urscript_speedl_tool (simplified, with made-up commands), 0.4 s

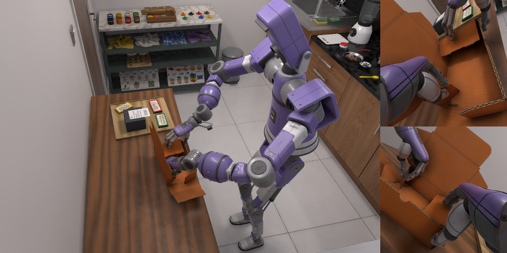R -45 1125 1084, -33 93 -18, -80 -37 -48, 80, tips 14 -2 124, 21 93 126, 4 93 125, -13 93 120. L -54 1138 904, -11 99 -4, 74 6 -67, 0, tips 14 -41 123, 23 -54 126, 2 -51 123, -10 -42 55. Base. Camera 2030, 2 67 74, 100 -2 0

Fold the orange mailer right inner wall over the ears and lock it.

right: speedl(in_tool([0.000, 0.000, 0.000, 0.00, 0.00, 0.00]), a=5)
right: rq_move(82)
right: set_thumb([0.000, 0.000, 0.000])
right: set_index([0.000, 0.000, 0.000])
right: set_middle([0.000, 0.000, 0.000])
right: set_ring([0.000, 0.000, 0.000])
left: speedl(in_tool([-0.002, -0.001, -0.005, 0.01, -0.02, 0.00]), a=5)
left: rq_move(255)
left: set_thumb([0.000, 0.000, 0.000])
left: set_index([0.000, 0.000, 0.000])
left: set_middle([0.000, 0.000, 0.000])
left: set_ring([0.000, 0.000, 0.000])
set_base([0.000, 0.000, 0.000])
